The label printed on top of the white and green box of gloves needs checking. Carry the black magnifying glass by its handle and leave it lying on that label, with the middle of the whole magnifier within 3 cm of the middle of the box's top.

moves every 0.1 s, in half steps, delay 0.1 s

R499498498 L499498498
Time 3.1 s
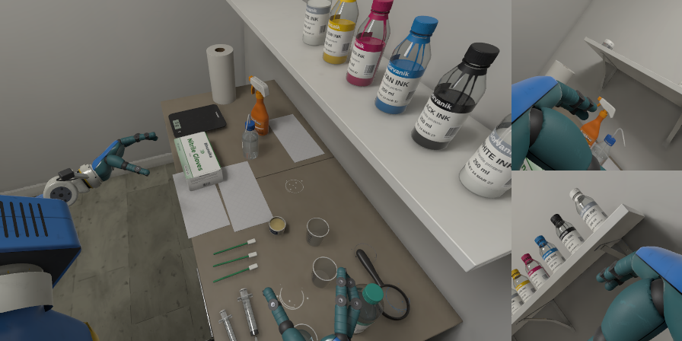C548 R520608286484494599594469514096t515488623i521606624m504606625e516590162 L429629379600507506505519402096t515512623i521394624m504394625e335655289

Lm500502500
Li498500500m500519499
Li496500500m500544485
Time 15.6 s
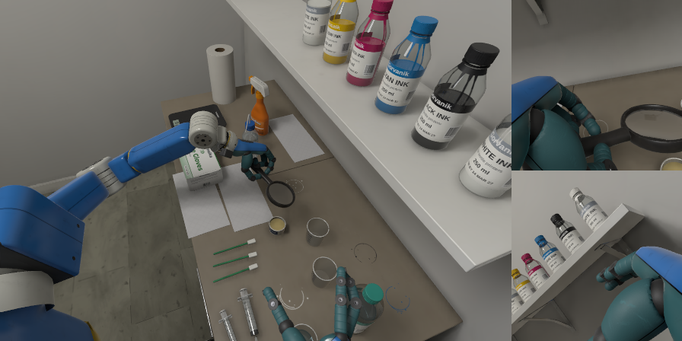C548 R520608286484494598594470514096t515488623i521606624m504606625e516590162 L504649379532588465423503436006t518468607i518440609m507455562e393642369

L406498565501486502500
L408496567501488502500
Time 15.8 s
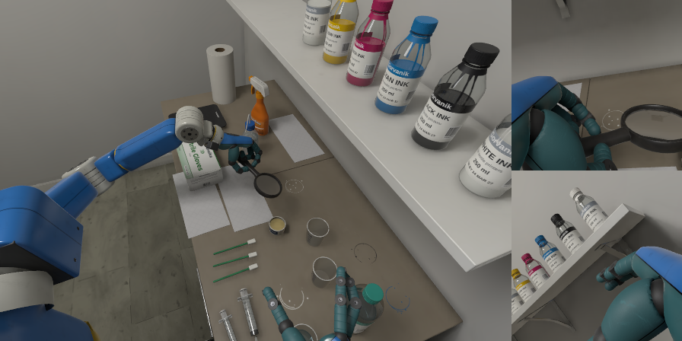C548 R520608286484494598594469514096t515488623i521606624m504606625e516590162 L494649386534588467427503432006t518468607i518440609m507455562e385642368

L408496564500488500500
L408496564498490501500
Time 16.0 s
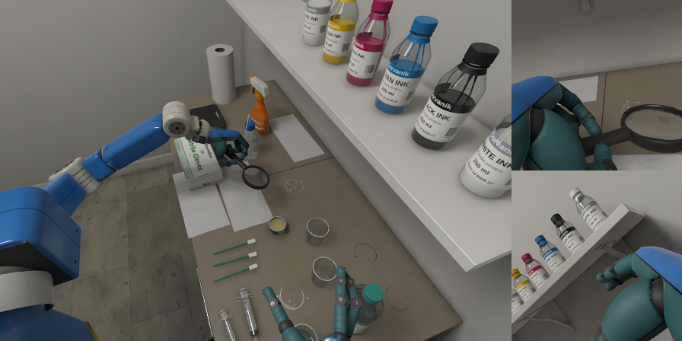C548 R520608286484494598594469514096t515488623i521606624m504606625e516590162 L485649393535588469430503429006t518468607i518440609m507455562e378641366

L406498565498490501500t499490493
L406496565501490502500
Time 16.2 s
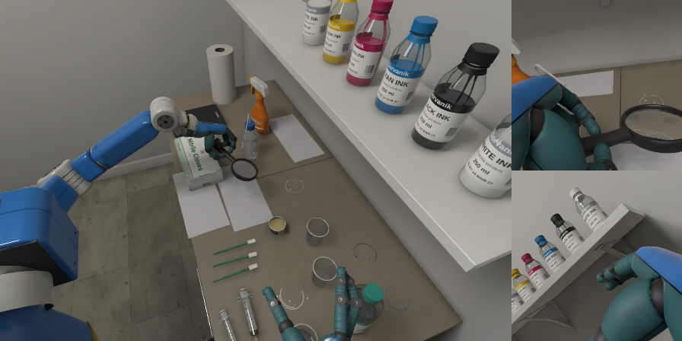C548 R520608286484494598594470514096t515488623i521606624m504606625e516590162 L476649400537588470433503426006t518468607i518440609m507455562e372641364

L408498564
L411498562500496500500
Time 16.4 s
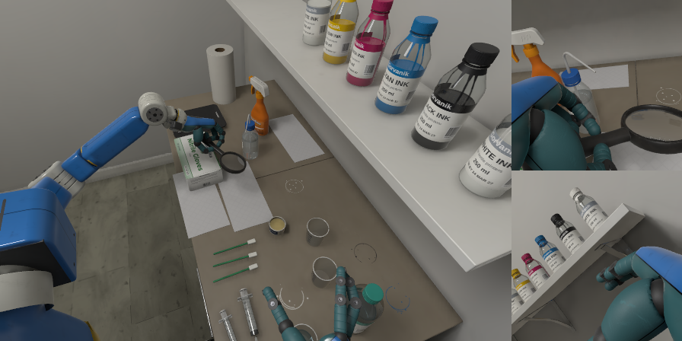C548 R520608286484494598594470514096t515488623i521606624m504606625e516590162 L467649407537588471435502424006t518468607i518440609m507455562e368641362

L416506558500498500500
L426514551
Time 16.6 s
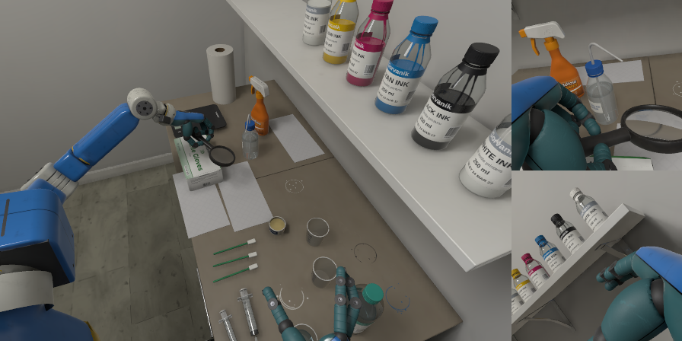C548 R520608286484494598594469514096t515488623i521606624m504606625e516590162 L458649413538588472436503423006t518468607i518440609m507455562e364641361

L440528541
L453540531
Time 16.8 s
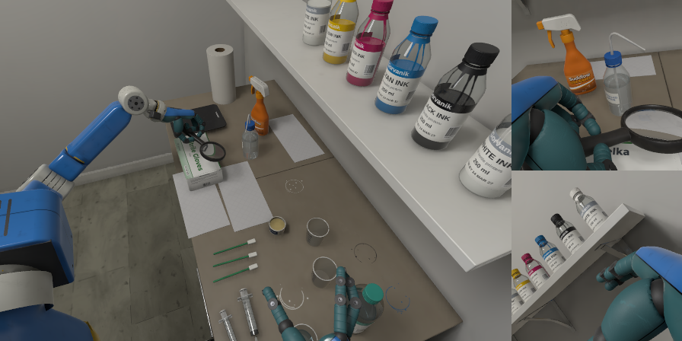C548 R520608286484494599594469514096t515488623i521606624m504606625e516590162 L450651419538588472436503423006t518468607i518440609m507455562e363641360

L470548519
L483548510
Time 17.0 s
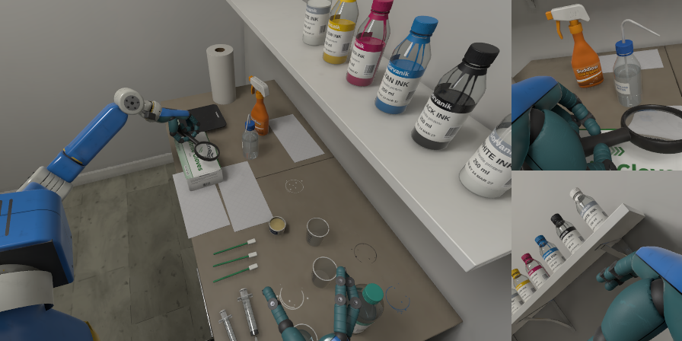C548 R520608286484494599594470514096t515488623i521606624m504606625e516590162 L445655423538588472436503423006t518468607i518440609m507455562e362642358

L494544502
L499534498
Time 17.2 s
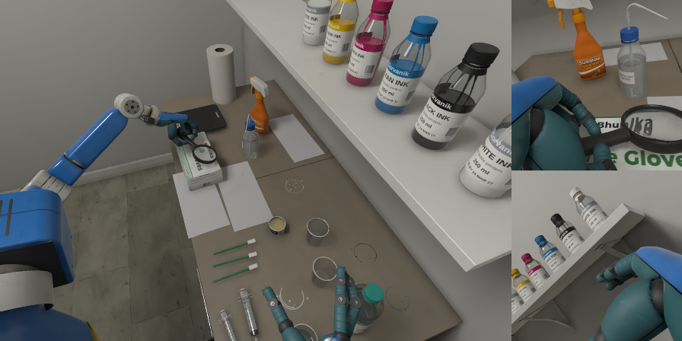C548 R520608286484494599594470514096t515488623i521606624m504606625e516590162 L444661424538588472436502423006t518468607i518440609m507455562e362644357

L499528496
L498518497
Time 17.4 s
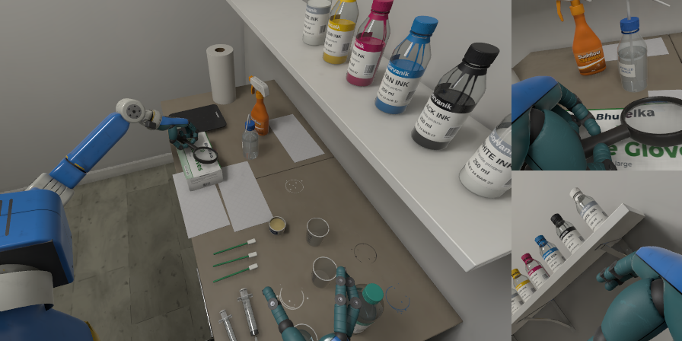C548 R520608286484494599594470514096t515488623i521606624m504606625e516590162 L443665425538588472436503423005t518468607i518441609m507455562e362646356

L499510498
Lt499494496i503513491
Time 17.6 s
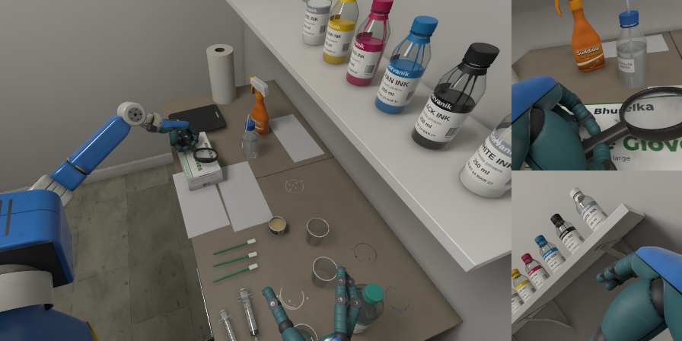C548 R520608286484494599594470514096t515488623i521606624m504606625e516590162 L443667424538588472436503423005t518468606i518441609m507455562e362647355

hold
hold
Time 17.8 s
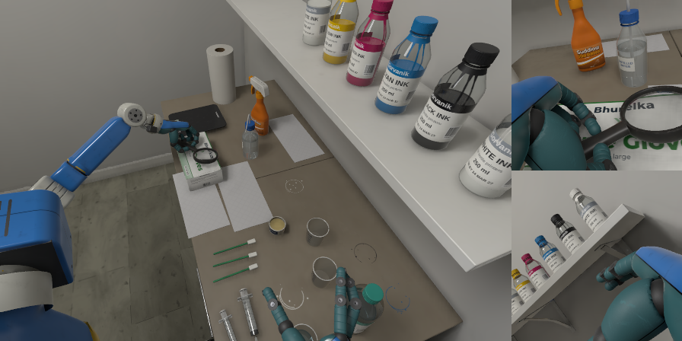C548 R520608286484494599594469514096t515488623i521606624m504606625e516590162 L443667425538588472437503423005t518468607i521441609m507455562e362647355

Lt501497496i494508494
Lt502495495i493509494
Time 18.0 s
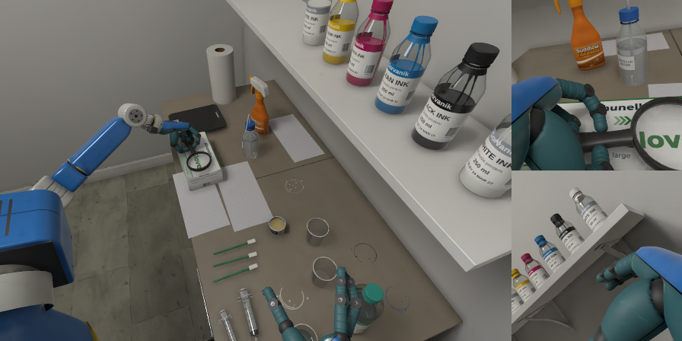C548 R520608286484494599594470514096t515488623i521606624m504606625e516590162 L443668425538588472437503423004t515468607i528443608m507455562e362647355

L499494496t503495496
L500494493t502499498i498509495
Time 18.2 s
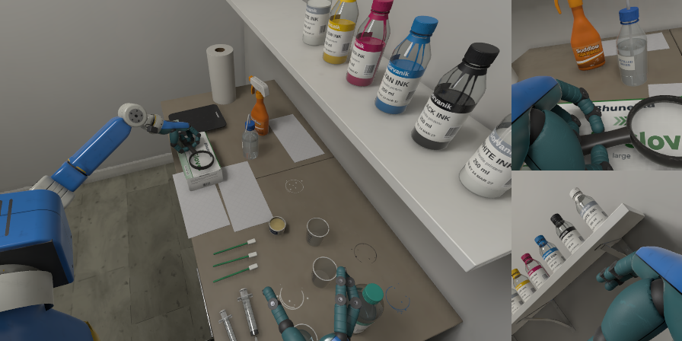C548 R520608286484494599594470514096t515488623i521606624m504606625e516590162 L443668425538588472436503423005t515468606i522441608m507455562e362647355

Lt502498497i500511494
Lt502496496i501512493
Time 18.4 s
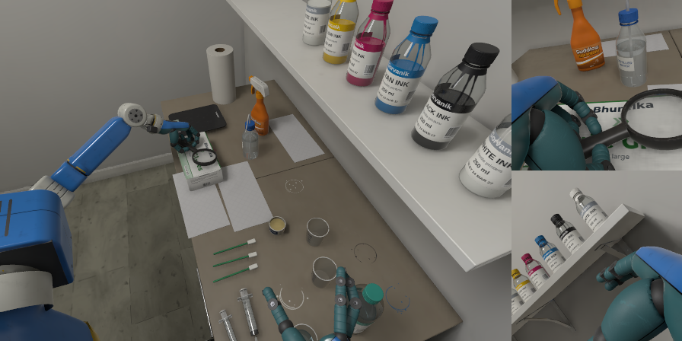C548 R520608286484494599594470514096t515488623i521606624m504606625e516590162 L444667424538588472436503423005t516468607i520440609m507455562e362647355

Lt502494496i502513492
Lt501492495i502514491
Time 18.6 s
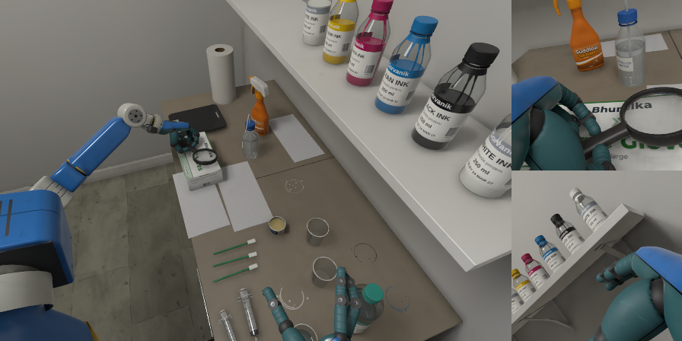C548 R520608286484494599594470514096t515488623i521606624m504606625e516590162 L444667424538588472436503423006t517469606i519441608m507455562e362647355

Lt501491494i502515490
L499496498t500495497i501508495
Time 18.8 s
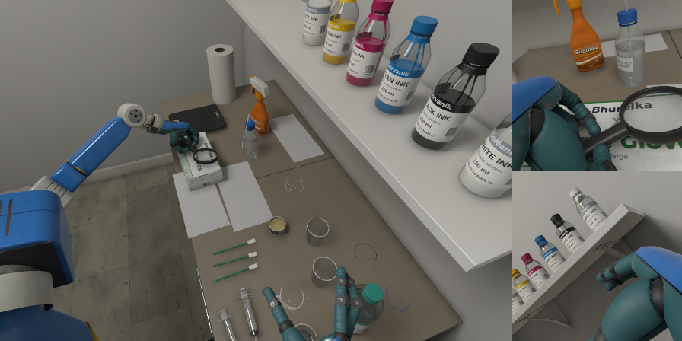C548 R520608286484494599594470514096t515488623i521606624m504606625e516590162 L444667424538588472436503423006t518468606i519441608m507455562e362647355

Lt499500500i499501500
L499492498t500503500i499498500
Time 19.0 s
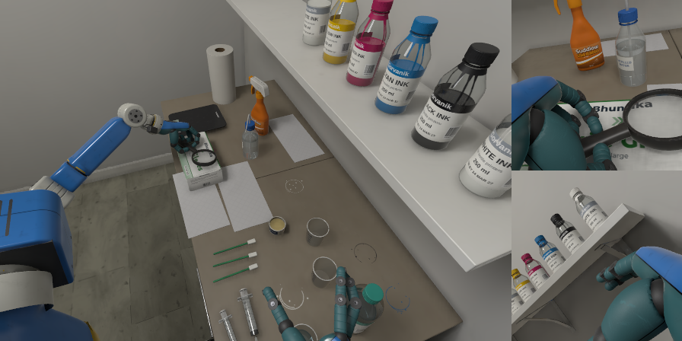C548 R520608286484494599594470514096t515488623i521606624m504606625e516590162 L444668424538588472437503423005t517468606i521441609m507455562e362647355

Lt500505500i499496500
Lt499510500i497488499m500501503
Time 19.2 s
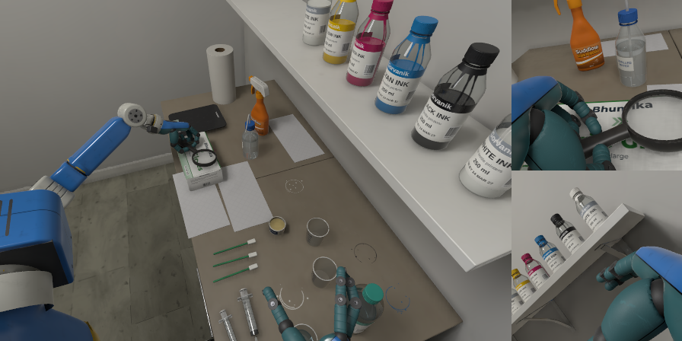C548 R520608286484494599594470514096t515488623i521606624m504606625e516590162 L444667424538588472436503423007t517469607i520440609m507455562e362647355

L500494497t498513501i497483499m500502507
L499488496i497487499m500502507
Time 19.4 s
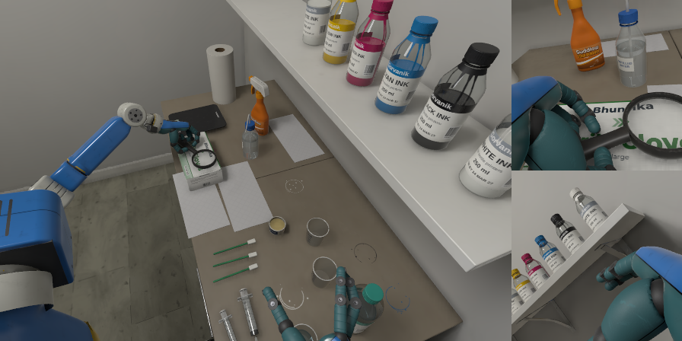C548 R520608286484494599594470514096t515488623i521606624m504606625e516590162 L443667424538588472436503423014t517474606i519435609m507456563e362647355

L499478496t499505500m499500506
L496464498m499499505
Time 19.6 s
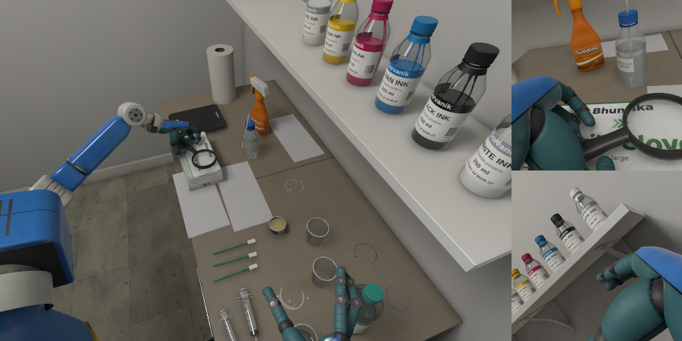C548 R520608286484494599594470514096t515488623i521606624m504606625e516590162 L444666424538588472436503423027t515482607i517424608m507457568e362647355

L494448502t501500500
L485438511t501500500m500500503
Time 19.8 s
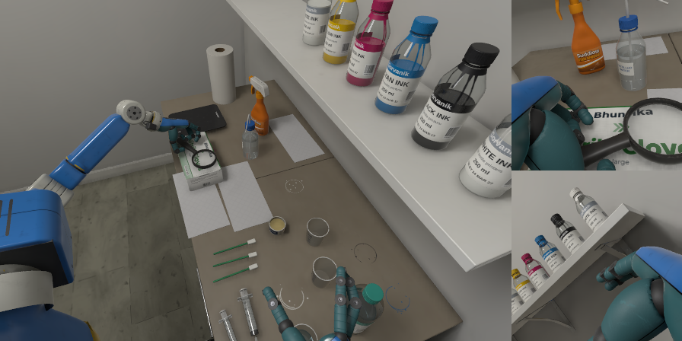C548 R520608286484494599594470514096t515488623i521606624m504606625e516590162 L443664424538588472437503423029t515483607i516422608m506457572e362646356

L472430523
L457434536
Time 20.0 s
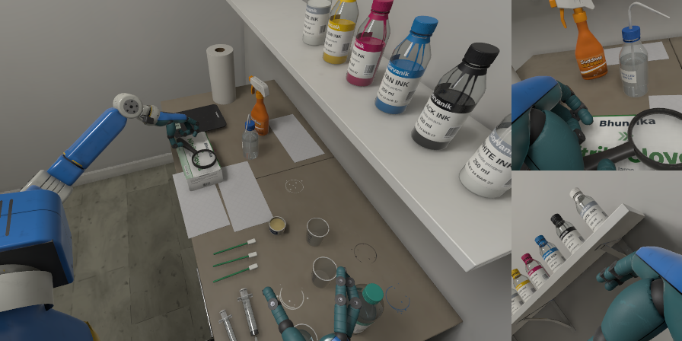C548 R520608286484494599594470514096t515488623i521606624m504606625e516590162 L442658425538588472437503423029t516483607i516422608m506456574e361643358

L443440548
L437452553
